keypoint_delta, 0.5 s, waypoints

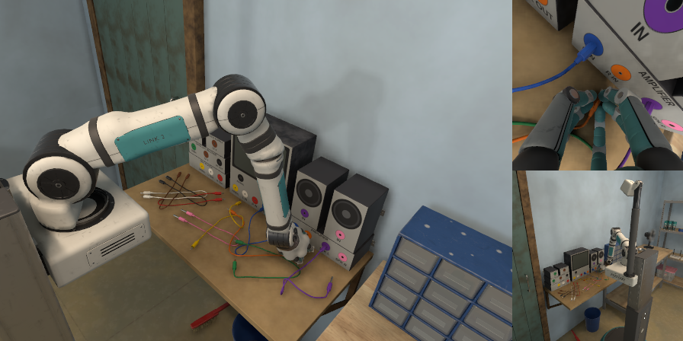R 203 834 797, 36 77 52, 65 20 -73, 15, tips 0 -16 147, 15 -4 147, 10 13 147, -5 14 146, -12 -8 146. Base. Camera 853, 4 55 83, 100 -7 0

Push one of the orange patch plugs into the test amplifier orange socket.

R500494501494500505503502494t500501500i500500500m499500500r481496503l488513502 B500500500
